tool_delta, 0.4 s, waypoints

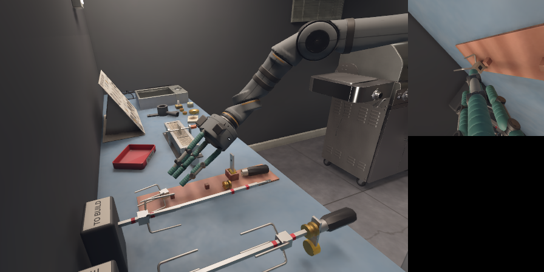R -92 371 548, -71 54 -45, 46 84 29, 36. Base. Camera 448, -2 42 91, 100 5 0

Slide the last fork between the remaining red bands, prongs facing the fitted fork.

R507501545499500500500
